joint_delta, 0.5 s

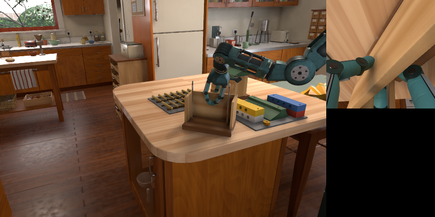R joints 45 29 79 -39 -95 -93, 389 -405 1013, 16 -15 -98, 72 70 1, 4, tips 0 -19 151, 5 3 152, -5 3 151. Torso joints 835. Base. Camera 942 436 1377, -33 -87 -37, -93 37 -3

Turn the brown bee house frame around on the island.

R511501475503518502519t500521488i470483474m529483474 B500500500
